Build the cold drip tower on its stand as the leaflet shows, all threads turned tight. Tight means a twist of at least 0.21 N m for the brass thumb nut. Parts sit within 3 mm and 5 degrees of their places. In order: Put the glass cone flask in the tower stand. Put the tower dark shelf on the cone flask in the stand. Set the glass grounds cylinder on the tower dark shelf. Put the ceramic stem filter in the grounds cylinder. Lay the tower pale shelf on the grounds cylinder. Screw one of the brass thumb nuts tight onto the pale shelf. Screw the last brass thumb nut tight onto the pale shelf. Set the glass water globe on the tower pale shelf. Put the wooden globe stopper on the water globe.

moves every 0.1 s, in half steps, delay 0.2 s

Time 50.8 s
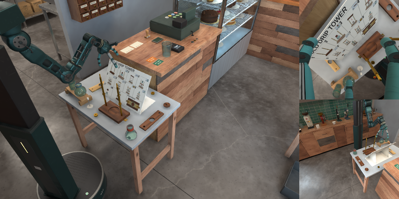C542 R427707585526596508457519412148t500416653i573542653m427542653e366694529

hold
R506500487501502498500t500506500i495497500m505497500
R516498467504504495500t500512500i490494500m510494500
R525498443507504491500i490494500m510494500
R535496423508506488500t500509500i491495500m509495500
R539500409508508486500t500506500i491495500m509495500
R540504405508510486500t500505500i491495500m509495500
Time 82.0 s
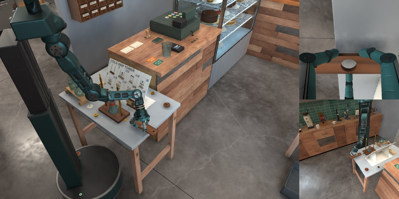C542 R481783500500600500460500592064t500465650i529517650m455526653e410713508

R506494514500462500500
R506496514500462500500
R507496512500464500500
R505494512502464499500
R505494512502462499500
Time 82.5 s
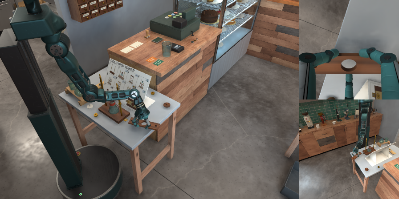C542 R482782504500600499431500572064t500465650i529517650m455526653e406715507

R505496512500462500500
R505494512500462500500
R504494514500462500500
R505496512500462500500
R507496512500464500500
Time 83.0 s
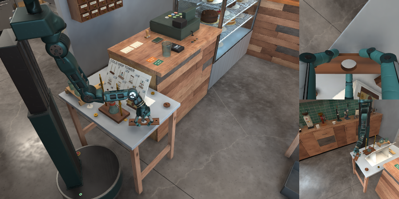C542 R484781507500600500411500545064t500465650i529517650m455526653e403715507

R505494512502466501500
R504494509502472501500
R502496507501480498500
R501500502501490498500
R499500502500496500500
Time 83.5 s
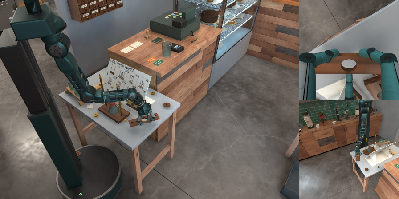C542 R485780510500600500401500515064t500465650i529517650m455526653e403715506

hold
hold
R500498500
R500490500e502492501
R500476500e502478501
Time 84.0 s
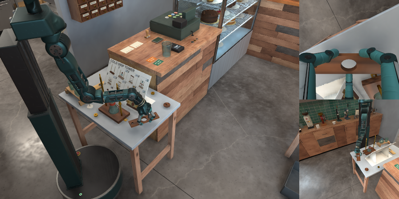C542 R485780511500600500400500510064t500465650i529517650m455526653e402716506

R500462500e502464501
R500450500e500458500
R500446500e500456500
R498452499e500456500
R500456500e500456500
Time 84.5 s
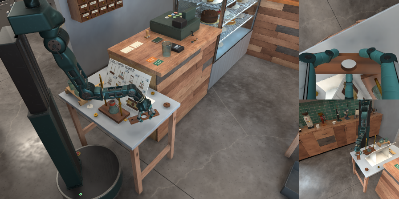C542 R486771511500600500400500510064t500465650i529517650m455526653e402709506

R500458500e500456500
R500456500e502456501
R500456500e500456500
R500464500e502456501
R500478500e502464501
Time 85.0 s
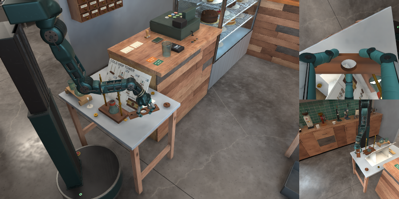C542 R485759511500600500400500510064t500465650i529517650m455526653e402698506

hold
hold
hold
hold
hold
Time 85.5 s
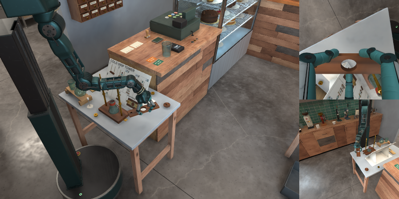C542 R485755511500600500400500510064t500465650i529517650m455526653e402691506

B497500500
B487500501
B473500501
B458500496
B447501493
B441502494
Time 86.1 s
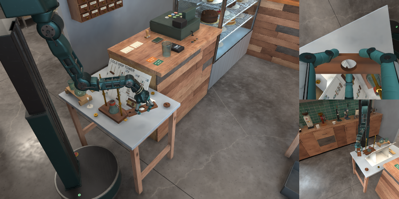C542 R481756512500600500400500507064t500465650i529517650m455526653e397691505

B440502495
B444502498
B452502499
B463502500
B478502500
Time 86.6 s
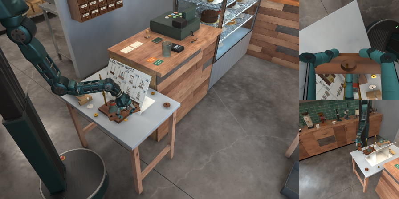C542 R451754502500600500400500507064t500465650i529517650m455526653e369691496

B492502498
B499502493
B499502489
B498502490
hold
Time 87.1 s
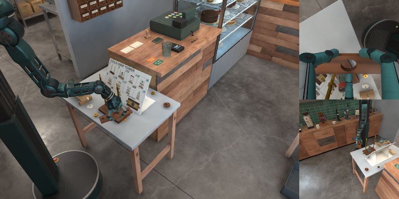C542 R442755498501600500400501508064t500465650i529517650m455526653e359691492

hold
hold
hold
hold
hold
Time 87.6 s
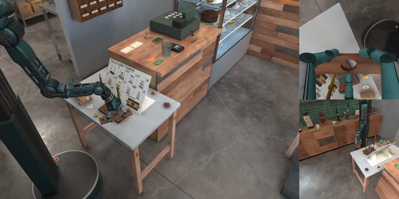C542 R441755495500600500401500510064t500465650i529517650m455526653e359691491

hold
hold
R494504498500508500500 B500500500
R490510499500518500500
R482518499500528500500
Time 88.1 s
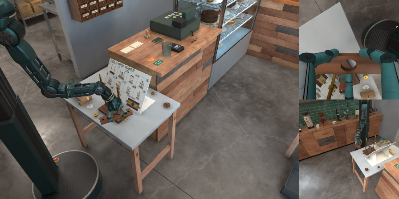C542 R442755496500600500401500510064t500465650i529517650m455526653e359691491

R478520498500534500500
R476522497499536502500
R476520497499538502500
R476522497500538500500
R476522497498538499500
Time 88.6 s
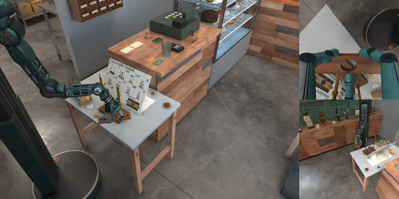C542 R437759495500600500406500534064t500465650i529517650m455526653e356691492

R476522497498538499500
R476522497500538500500
R476520497500538500500
R478518498500538500500
R480516498500538500500
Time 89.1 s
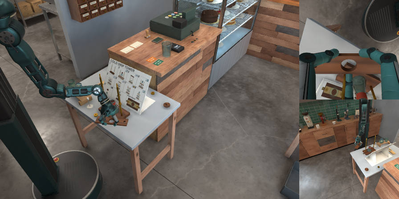C542 R431765494500600500424500564064t500465650i529517650m455526653e355692493

R482516499499538502500
R481514501499538502500
R479512500500538500500
R481510501498536499500
R481510501500536500500
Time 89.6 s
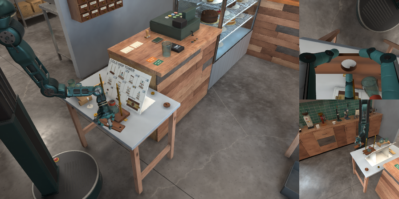C542 R425770494499600499451500587064t500465650i529517650m455526653e356691494

R483508501500538500500
R481508501499538502500
R483508501499538502500
R483506501500538500500
R483506501500538500500
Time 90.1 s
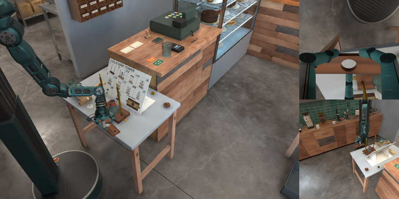C542 R420772494499600499483501599064t500465650i529517650m455526653e359691495

R483506501500538500500
R483506501500538500500
R483504501500538500500
R485504502499536502500
R484504504499536502500
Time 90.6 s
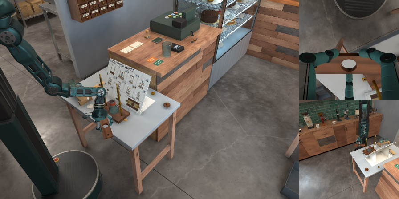C542 R416774494499600499518501598064t500465650i529517650m455526653e361690496

R484504504500538500500
R485504502500538500500
R485502502500538500500
R484502504500538500500
R484502504500538500500
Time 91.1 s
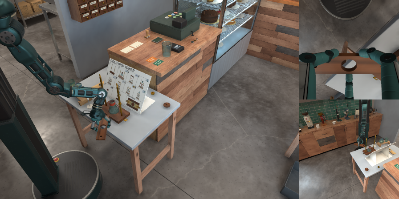C542 R412776495499600499550501586064t500465650i529517650m455526653e364689496

R485502502500536500500
R485502502500536500500
R484502504500538500500
R484502504498538499500
R487502502498538499500
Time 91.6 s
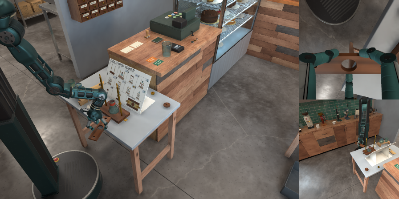C542 R407776496499600499577501564064t500465650i529517650m455526653e364689495

R487500502500538500500
R484500504500538500500
R484500504500536500500
R484500504500536500500
R486500504500538500500
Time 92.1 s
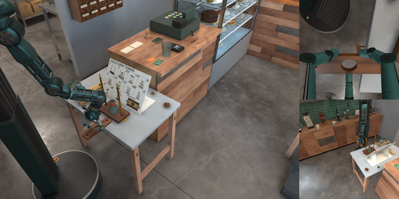C542 R404777497499600499594501534064t500465650i529517650m455526653e363690493

R488500505500538500500
R488498505500538500500
R488496507500538500500
R488494507500538500500
R488494507500538500500
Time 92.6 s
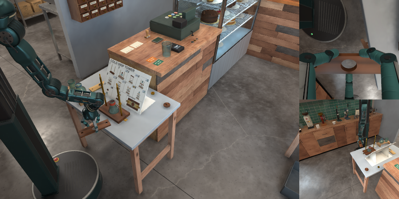C542 R400777498498600499600502500064t500465650i529517650m455526653e359691492

R490494507500538500500
R491492508501538498500
R491490510498536499500
R492488512498536499500
R494486513500538500500
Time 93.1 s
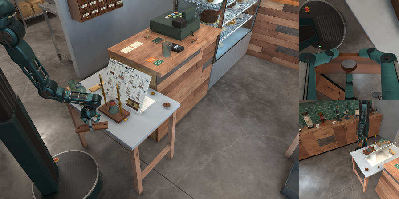C542 R397775500498600499594501465064t500465650i529517650m455526653e354692490

R494484513501538498500
R496482515500538500500
R497478518500538500500
R500474521500538500500
R504468524498536499500
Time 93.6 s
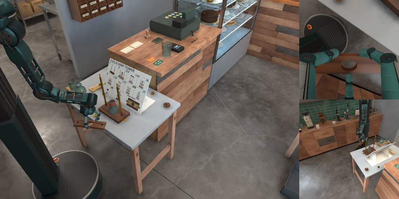C542 R395771503498600499576500435064t500465650i529517650m455526653e347693490

R506460529498536499500
R510456532501536498500
R507470521500522500500
R502490507500508500500
hold
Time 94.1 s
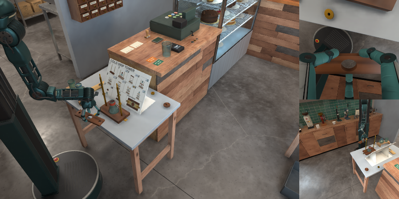C542 R397762510498600498550499414064t500465650i529517650m455526653e342693489

hold
hold
hold
R511468520500512500500
R523438542500524500500
R534418554500526500500
